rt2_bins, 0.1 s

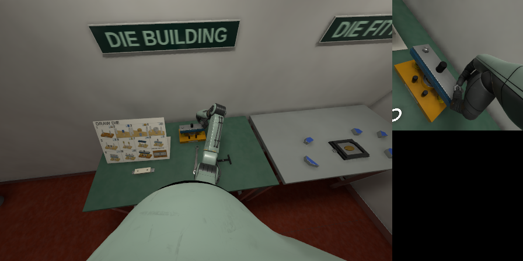R 715 -111 118, -1 0 -100, 91 42 0, 3, tips 22 39 127, 25 70 130, 8 53 78, -13 50 70. Base. Head -6 52. Camera 103 -8 846, 61 -6 -79, -10 -99 0

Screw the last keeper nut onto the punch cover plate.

0 128 128 128 128 128 128 255 128 128 128 128 128 128 128 128 128 128 128 128 128 128 128 128 128
